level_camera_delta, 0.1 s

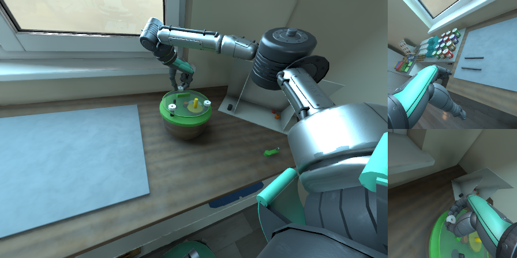R -25 291 541, 2 100 4, 81 -4 59, 16, tips 15 30 124, 23 59 125, 5 63 125, -10 42 56, -22 42 51. L -524 235 -79, 0 100 0, 90 0 -43, 96, tips 15 12 123, 21 -106 124, 4 -106 125, -13 -107 122, -28 -104 102. Base. Head -35 35. Camera 448, 8 70 71, 99 -12 0

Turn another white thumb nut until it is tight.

R501501499499539499499t500499500i500501500m500500500r500499500l500500500 L500500500500500500500 B500500500
